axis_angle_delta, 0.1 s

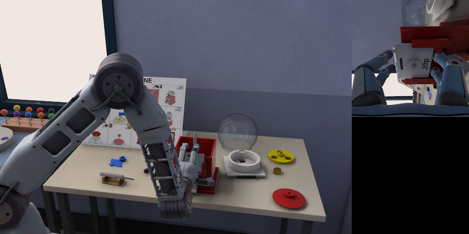R 692 -415 123, 100 -1 -1, -1 -1 -100, 70, tips 18 -44 146, 18 41 147, -18 41 147, -18 -44 146. Base. Camera -303 -575 728, 89 19 -41, 20 -98 -1

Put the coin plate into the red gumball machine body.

position: -0.8 -0.1 -0.6; rotation: 0.69 -0.26 0.68 0.7; gripper: 7.0; thumb: 0.0 0.0 0.0; index: 0.0 0.1 -0.1; middle: 0.0 0.5 -0.1; ring: 0.0 0.0 0.0
base: 0.0 0.0 0.0
